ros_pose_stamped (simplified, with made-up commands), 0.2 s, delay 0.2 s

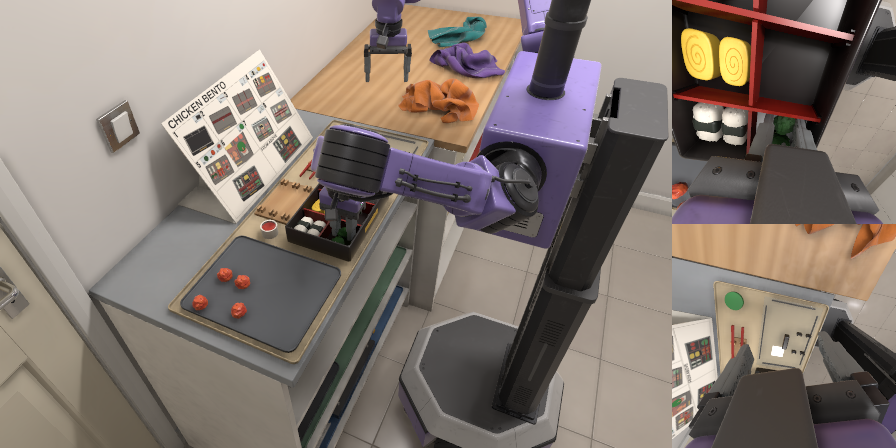R 464 -260 217, 0 0 -100, -93 -37 -1, 94. L 401 176 36, 0 0 -100, -100 1 0, 29. Base. Camera 34 916 850, 34 -64 -69, -90 -43 -4
right_pose: {position: {x: 0.4640, y: -0.2595, z: 0.2169}, orientation: {x: -0.827, y: 0.562, z: 0.000, w: 0.003}}
right_gripper: {position: 0.0940}
left_pose: {position: {x: 0.4015, y: 0.1761, z: 0.0360}, orientation: {x: 0.703, y: -0.711, z: 0.002, w: 0.001}}
left_gripper: {position: 0.0288}
base: {forward: 0.0000, left: 0.0000, turn_left: 0.000}

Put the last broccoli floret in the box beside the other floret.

right_pose: {position: {x: 0.4644, y: -0.2596, z: 0.2170}, orientation: {x: -0.827, y: 0.562, z: 0.000, w: 0.003}}
left_pose: {position: {x: 0.4018, y: 0.1761, z: 0.0377}, orientation: {x: 0.704, y: -0.711, z: 0.002, w: 0.001}}
left_gripper: {position: 0.0437}
